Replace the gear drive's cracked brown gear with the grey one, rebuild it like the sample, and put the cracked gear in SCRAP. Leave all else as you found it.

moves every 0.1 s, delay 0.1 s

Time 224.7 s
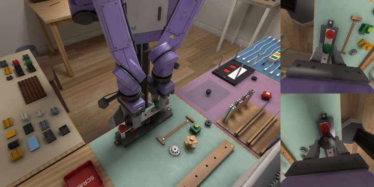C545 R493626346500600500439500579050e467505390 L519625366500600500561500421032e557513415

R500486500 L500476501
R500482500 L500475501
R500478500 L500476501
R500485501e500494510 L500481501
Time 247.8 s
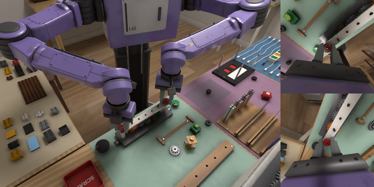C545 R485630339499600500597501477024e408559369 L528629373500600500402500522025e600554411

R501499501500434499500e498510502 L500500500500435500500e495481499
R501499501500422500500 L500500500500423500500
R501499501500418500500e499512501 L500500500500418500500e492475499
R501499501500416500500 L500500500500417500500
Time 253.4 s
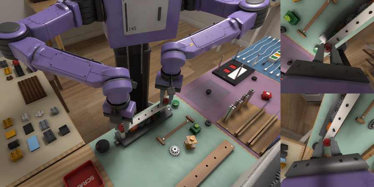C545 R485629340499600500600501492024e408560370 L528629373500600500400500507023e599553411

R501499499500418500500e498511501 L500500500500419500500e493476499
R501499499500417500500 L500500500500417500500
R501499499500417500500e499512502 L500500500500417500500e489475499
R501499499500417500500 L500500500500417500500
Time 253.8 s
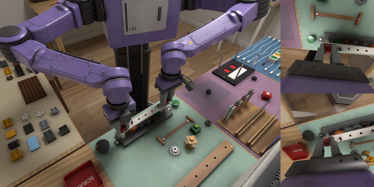C545 R484629339500600500560500580024e407563370 L527629373500600500440500420023e597545410

R501499499500417500500e499511501 L500500500500417500500e488474500
R502499500500417500500 L500500500500417500500
R502499500500417500500e500512501 L500500500501417500500e484473501
R502499500500416500500 L500500500501417500500
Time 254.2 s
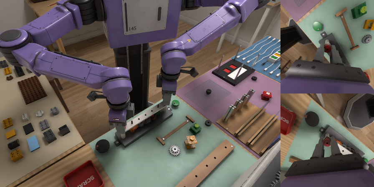C545 R484629339499600500486500599024e407566370 L527629372500600500514500401023e592536410

R502499500500416500500e500512502 L500500500500417500500e480473502
R502499500500416500500 L500500500500417500500
R502499500500417500500e500511502 L500500500500417500500e476473504
R502499500500417500500 L500500500500417500500
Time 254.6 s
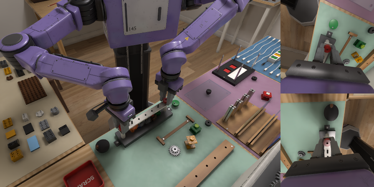C545 R485629339500600500414500551024e407570371 L527629372500600500586500449023e586527411

R502499500500417500500e501512502 L500500500500417500500e471473506
R501499501500417500500 L500500500500417500500
R501499501500417500500e501511502 L500500500500417500500
R501499501500416500500 L500500500500417500500
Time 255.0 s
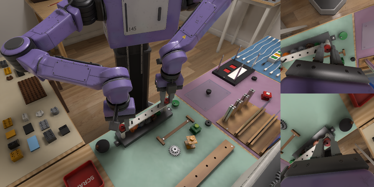C545 R485629339500600500407500464024e407573372 L528629372500600500593500536023e576519413

R501499501500416500500e502512502 L500500500500417501500e463478509
R501499500500417500500 L500500500500417500500
R501499500500417500500e502512502 L500500500500417500500e463484511
R500499500500425500500 L500500500500425500500
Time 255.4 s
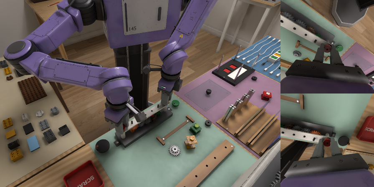C545 R485629339500600500470500405024e408576372 L528629372500600501530499596023e563512416

R500499500500467500500 L500500500499467500500
R500499500500515500510e500499500 L500500500499515500510e508502498
R500499500500554500509 L500500500499554500500
R500500500500573500500e500492498 L500500500499573500500e538515489
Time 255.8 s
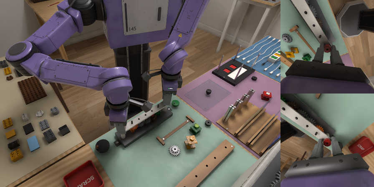C545 R485629339500600500480500402034e408577372 L527629373500600500519500598033e562511417

R501500500500580500500 L500500500500580500500
R500501500500582500500e500492498 L500500500500582500500
R500500500500583500500 L500500499500583500500
R500500500500583500500 L500500499500583500500e538527492
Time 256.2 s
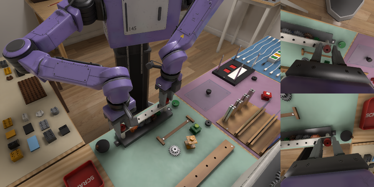C545 R485629339500600500412500452033e407574372 L527629373500600500588500548033e574518413

R500500500500583500500 L501500499499583500500
R500500500500583500500e500491498 L501500500500582501500e534530494
R500500500500583500500 L501500500500582500500
R500500501500583500500e500492499 L500500500500582500500e528531496
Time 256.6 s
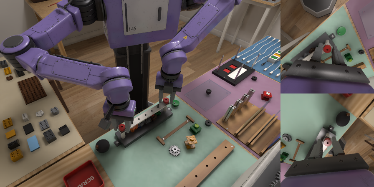C545 R485629339500600500408500539033e407570371 L527629373500600500592501461033e585527411

R500499500500583500500 L500500499499583500500
R500500500500583499500e500491499 L500500499499583500500e524531498
R500500500500583500500 L501500500499583500500
R500500500500583500500e500491499 L501500500500583500500e518529499
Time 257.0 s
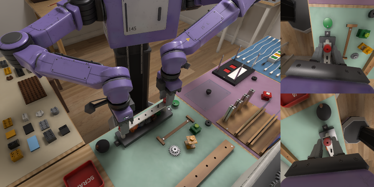C545 R485629339500600499473501596033e407567371 L527629372500600500527500404033e592536411

R500499500501583500500 L500500500500583500500
R500500500500583499500e500492499 L500500500500583500500e513529499
R500500500500583499500 L500500500499583500500
R500500501500583500500e500491499 L500500500500582500500e512528501
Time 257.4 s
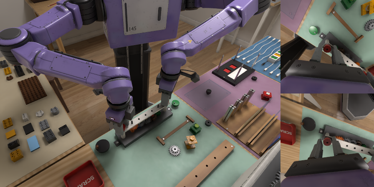C545 R485629339500600500568500574033e408564370 L527629372500600500432500426033e597545410

R500499501500583500500 L500500500499582500500
R500500501500583500500e501491499 L500500500500583500500e508528501
R500500500500583499500 L500500500499583500500
R500500500500575499467e501492499 L501500500500575500467
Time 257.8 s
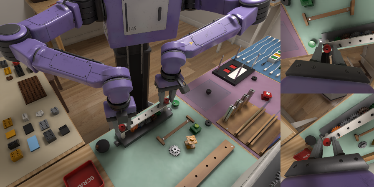C545 R485629339500600500600500493033e408561370 L527629372500600500400500507032e599553411

R500499500500533499500 L501500500500533500500
R500500500500485500500e499504500 L500500501500485500500e500497500
R501499500500446500500 L500500501500446500500
R501499500500427500500e499511501 L500500501500427500500e495479499
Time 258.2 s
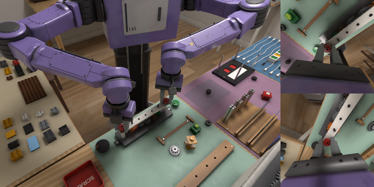C545 R485629339500600500600500493025e408560370 L527629372500600500400500506024e600554411

R501499500500419500500 L500500501500420500500
R501499500500417500500e499512501 L500500501500418500500e492476499
R501499500500416500500 L500500501500417500500
R501499500500416500500e500512501 L500500500501417500500e488475499
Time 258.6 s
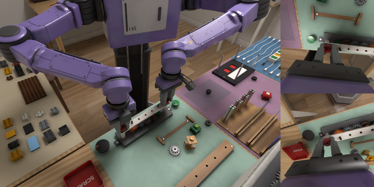C545 R485629339500600500569500572025e407563370 L528629372500600500431500427024e597546411

R501499500500416500500 L500500500501417500500
R501499500500416500500e500512501 L500500500501417500500e486474500
R501499500500416500500 L500500500500417500500
R501499500500416500500e500511501 L500500500500417500500e483473501
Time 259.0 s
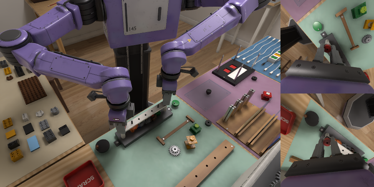C545 R485629339500600500487500599025e407567371 L527629372500600500514500401023e593537411

R501499500499416500500 L500500500500417500500
R501499500499416500500e500511501 L500500500501417500500e478472503
R501499500499416500500 L500500500501417500500
R501499500499416500500e501512502 L500500500501417500500e473472505
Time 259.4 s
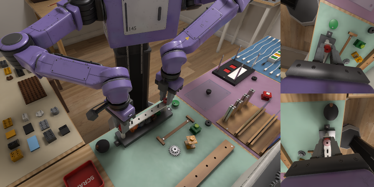C545 R485629339500600500414500551025e407570371 L527629372500600500586500449023e586528411

R501499499499416500500 L500500500500417500500e471473505
R501499499499416500500 L500500500500417500500
R501499499499416500500e501511502 L500500500500417500500e467474507
R501499499500416500500 L500500500500417500500
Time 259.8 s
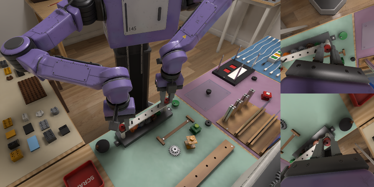C545 R485629339500600500411500454025e407573372 L528629372500600500589500546023e576519413

R501499499500416500500e501511502 L500500500500417500500
R501499499500416500500 L500500500500417500500
R501497500500416500500e501512503 L500498500500417500500e462482512
R501495500500420499500 L500496500500421500500
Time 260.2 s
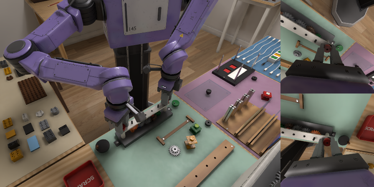C545 R484629339499600500470500405025e408576372 L528629373500600501529500596023e564512416

R501495500500441499500 L500496500500442500500
L500496500499466500500
R501496500500485500500
hold
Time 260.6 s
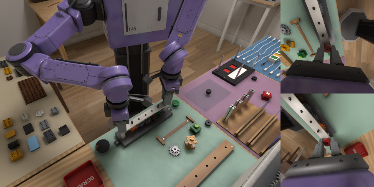C545 R485628339500600500520500402025e408577372 L528629373500600500479500598023e557510418

hold
hold
L500497500500525500510e515503497
L500497500500550500500
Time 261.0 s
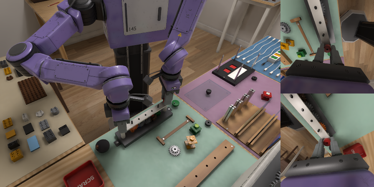C545 R485628339500600500521500402025e408577372 L527628372500600500490500599034e558510418

L500498500500570500500e537512490
L501502501500578500500
L501504500500581500500e540522488
L501503500500574500467e536522490
